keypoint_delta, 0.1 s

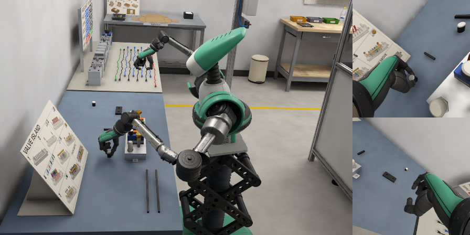R -144 673 1978, 0 100 -2, -100 0 -9, 16, tips 17 25 106, 17 68 108, 7 44 74, -10 40 66, -21 39 59. L -244 860 1379, 0 100 0, 97 0 -23, 3, tips 10 -32 123, 17 -57 125, 7 -43 69, -10 -40 61, -21 -40 55. Base. Camera 897, 3 44 90, 100 -7 0

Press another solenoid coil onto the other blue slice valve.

R500500500505500501496500500t500500500m500500500r500500499l500500500 L500485500496500502505500500t512461480i507537477m500500497r500500497l500500498 B500500500
